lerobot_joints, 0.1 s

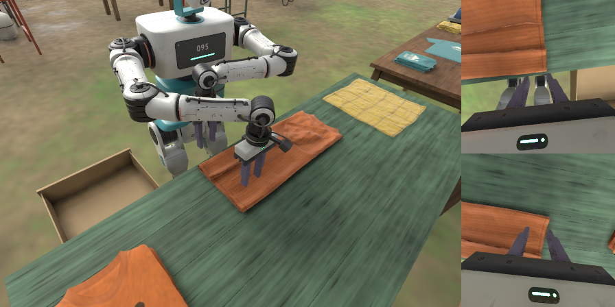R joints 91 14 -89 66 90 -92 -135, 556 -77 941, 0 0 -100, 12 -99 0, 47. L joints 90 -4 -88 95 90 -92 106, 328 -104 939, 0 -1 -100, 12 -99 1, 47. Torso joints 360. Base. Camera 903 -439 1544, -55 44 -71, 58 81 4
{"right_j1.pos": 91.1, "right_j2.pos": 14.3, "right_j3.pos": -88.9, "right_j4.pos": 66.0, "right_j5.pos": 90.3, "right_j6.pos": -91.9, "right_j7.pos": -135.2, "right_grip.pos": 37, "left_j1.pos": 89.9, "left_j2.pos": -4.3, "left_j3.pos": -87.5, "left_j4.pos": 95.0, "left_j5.pos": 90.1, "left_j6.pos": -91.9, "left_j7.pos": 106.2, "left_grip.pos": 36, "t1.pos": 359.7, "forward.pos": 0.0, "left.pos": 0.0, "turn_left.pos": 0.0}

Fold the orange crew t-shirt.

{"right_j1.pos": 89.3, "right_j2.pos": 14.7, "right_j3.pos": -89.4, "right_j4.pos": 66.5, "right_j5.pos": 89.1, "right_j6.pos": -90.3, "right_j7.pos": -135.2, "right_grip.pos": 34, "left_j1.pos": 88.2, "left_j2.pos": -4.4, "left_j3.pos": -89.2, "left_j4.pos": 94.4, "left_j5.pos": 88.3, "left_j6.pos": -90.5, "left_j7.pos": 105.7, "left_grip.pos": 36, "t1.pos": 359.6, "forward.pos": 0.0, "left.pos": 0.0, "turn_left.pos": 0.0}
